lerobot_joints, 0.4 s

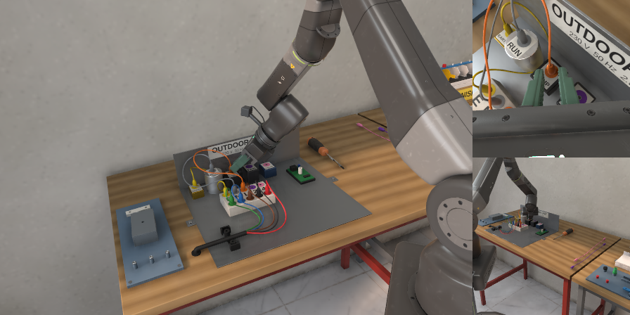R joints 36 51 81 69 32 -99, 607 -290 845, 70 10 -71, 13 -99 -1, 19. Torso joints 438. Base. Camera 167 496 1333, 43 -78 -46, -89 -44 -10
{"j1.pos": 35.8, "j2.pos": 51.2, "j3.pos": 80.7, "j4.pos": 69.1, "j5.pos": 31.6, "j6.pos": -99.3, "grip.pos": 17, "t1.pos": 437.8, "forward.pos": 0.0, "left.pos": 0.0, "turn_left.pos": 0.0}

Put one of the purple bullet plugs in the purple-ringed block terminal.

{"j1.pos": 39.4, "j2.pos": 43.2, "j3.pos": 85.8, "j4.pos": 65.3, "j5.pos": 32.1, "j6.pos": -77.0, "grip.pos": 17, "t1.pos": 437.8, "forward.pos": -0.1, "left.pos": 0.0, "turn_left.pos": 0.0}
